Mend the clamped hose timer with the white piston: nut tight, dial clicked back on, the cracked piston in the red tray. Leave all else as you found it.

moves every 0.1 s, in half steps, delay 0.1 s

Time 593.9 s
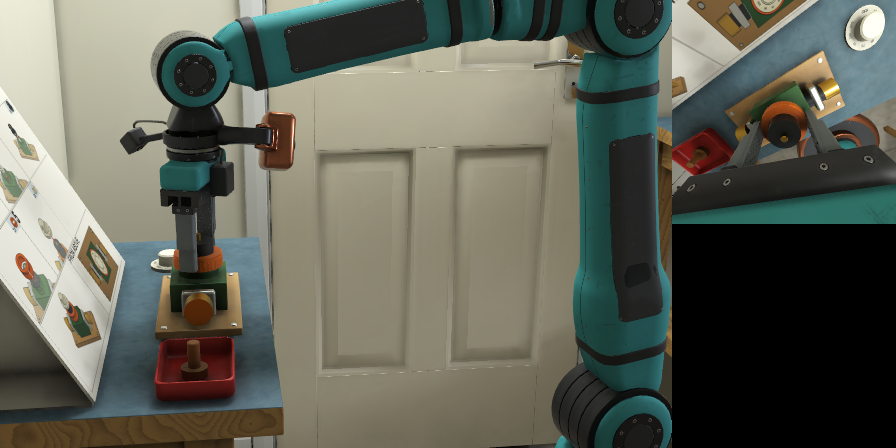C517 R457603541500600500529500596059

R503498500499640498500
R503498500499642498500
R503498500499644498500
R503498500499644498500
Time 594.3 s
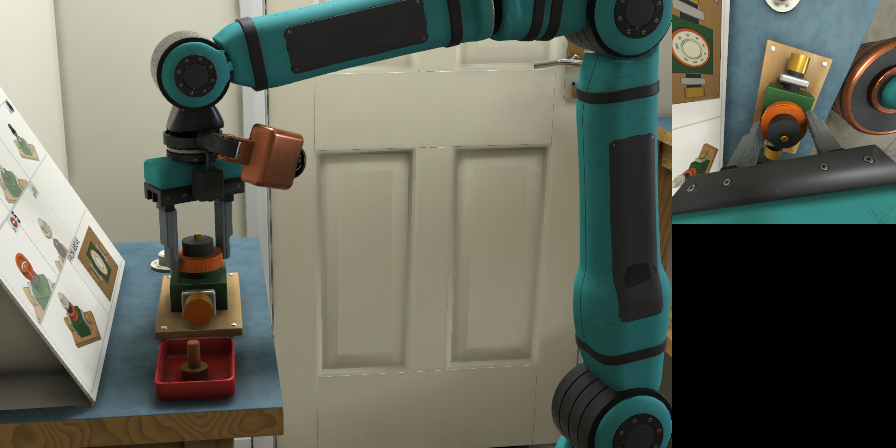C517 R457603541500600500588500547059

R503498500499644498500
R503498500497642500500
R503498500497642500500
R503498500497644500500
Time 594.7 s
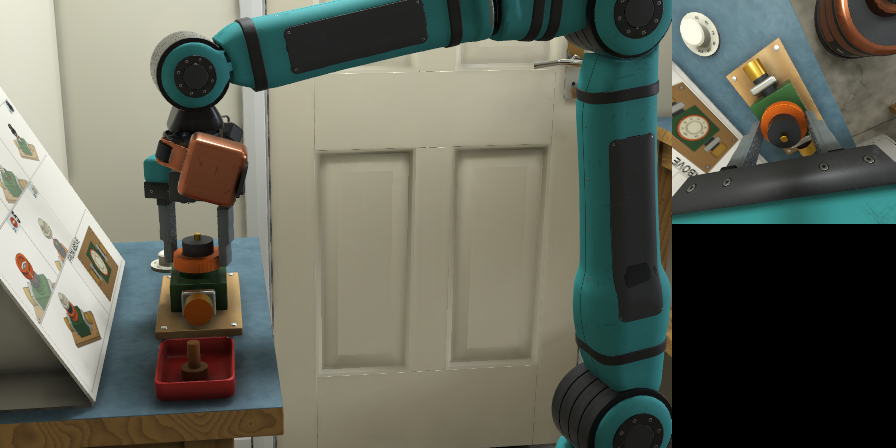C517 R457603541500600500595500469059

R503498500497644500500
R503498500498644501500
R503498500498644501500
R503498500498644501500
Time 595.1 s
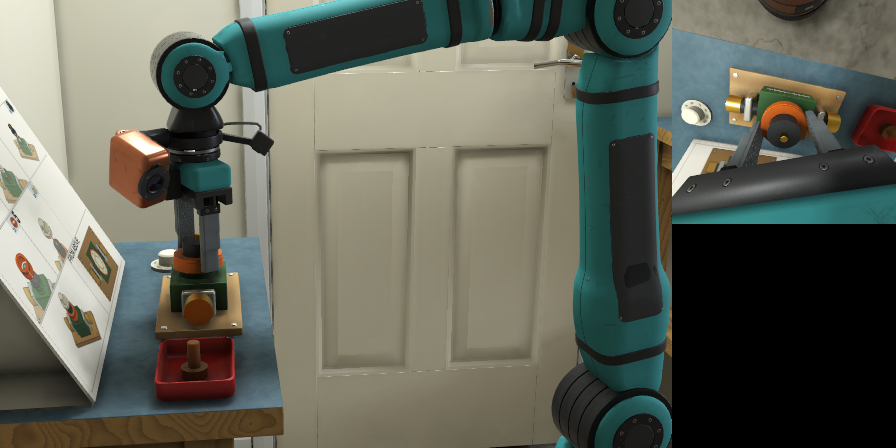C517 R457603541500600500542500409059

R503498500498644501500
R501498502498642501500
R501498502498642501500
R501498502498644501500
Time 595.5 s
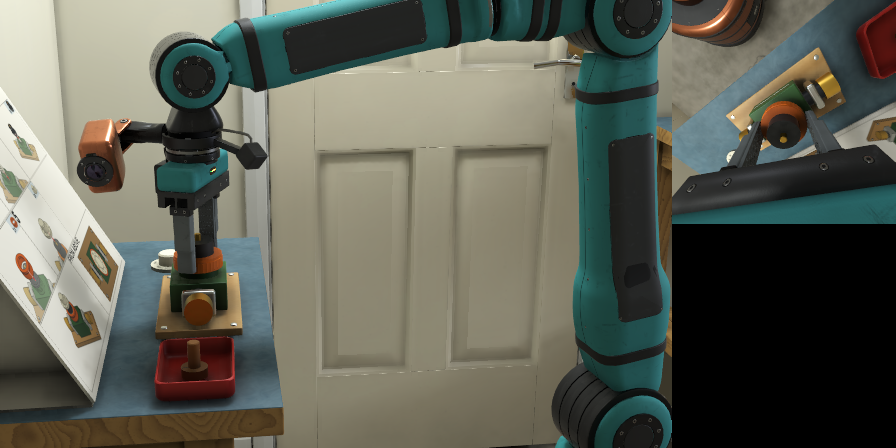C517 R457603541500600500463500407059

R501498502498644501500
R501498502498644501500
R501498502498642501500
R501498502501642502500
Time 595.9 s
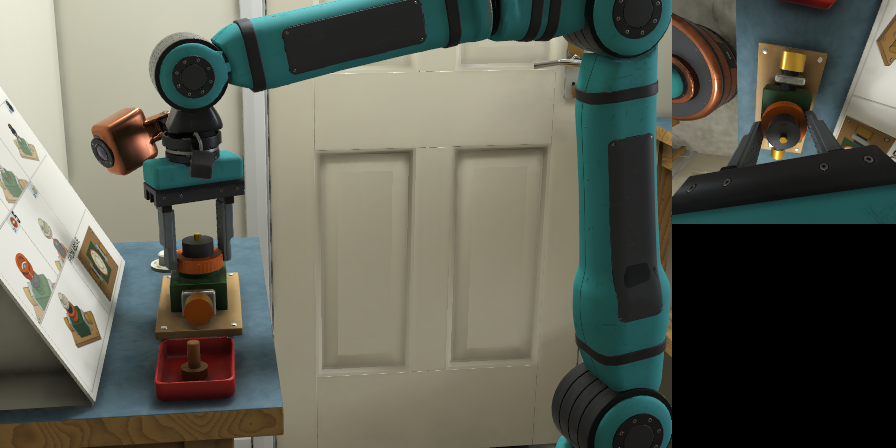C517 R457603541501600500407501463059

R501498502501644502500
R501498502501644502500
R501498502500644500500
R501498502500640500500
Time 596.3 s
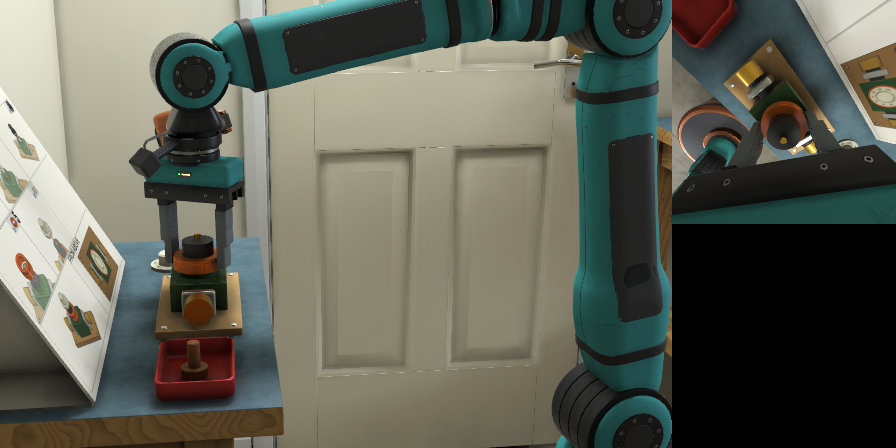C517 R457604541500600499409501542059

R504498502500606500500
R504498502500562500500
hold
hold
